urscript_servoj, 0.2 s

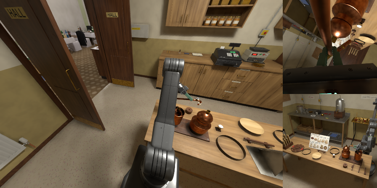R joints -4 59 70 -50 99 -74, 582 -178 315, -47 -79 -39, 83 -23 -51, 13. Torso joints 529. Base. Camera -86 27 841, 73 25 -64, 32 -95 0
servoj([-0.0645, 1.0356, 1.2198, -0.8761, 1.7232, -1.2963])
rq_move(225)
set_torso([0.529])
set_base([0.000, 0.000, 0.0000])

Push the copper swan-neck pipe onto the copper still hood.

servoj([-0.0239, 1.0139, 1.2303, -0.9216, 1.8121, -1.4564])
rq_move(255)
